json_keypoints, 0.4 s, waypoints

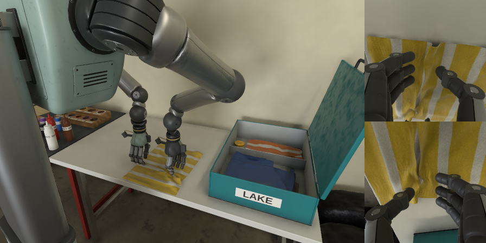R 422 -37 50, 3 0 -100, 98 18 3, 33, tips 0 -27 145, 23 25 147, 0 24 146, -23 25 147. L 386 139 49, -2 -1 -100, 97 24 -2, 33, tips 0 26 145, 23 -25 146, 0 -25 147, -23 -25 146. Base. Camera -212 -578 648, 72 56 -41, 61 -79 -1
{"right": {"points": [418.2, -36.7, 169.7, 395.4, -41.5, 49.0, 447.8, -32.0, 50.4], "thumb": [0.0, -26.5, 144.8], "index": [23.0, 24.9, 146.6], "middle": [0.0, 24.5, 146.4], "ring": [-23.0, 24.7, 146.6]}, "left": {"points": [388.5, 140.2, 169.0, 412.1, 145.5, 48.5, 360.6, 132.5, 49.6], "thumb": [0.0, 26.3, 145.0], "index": [23.0, -24.8, 146.3], "middle": [0.0, -24.6, 146.6], "ring": [-23.0, -24.5, 146.4]}, "base": [0.0, 0.0, 0.000]}

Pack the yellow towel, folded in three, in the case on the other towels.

{"right": {"points": [411.0, -37.2, 147.7, 391.2, -41.5, 27.0, 437.7, -33.0, 28.4], "thumb": [0.0, -22.2, 144.7], "index": [23.0, 21.9, 146.6], "middle": [0.0, 22.7, 146.4], "ring": [-23.0, 22.0, 146.6]}, "left": {"points": [385.0, 140.7, 147.0, 407.4, 144.5, 26.7, 359.7, 134.2, 27.4], "thumb": [0.0, 23.5, 145.0], "index": [23.0, -23.0, 146.3], "middle": [0.0, -22.8, 146.6], "ring": [-23.0, -22.7, 146.4]}, "base": [0.4, -0.1, 0.000]}
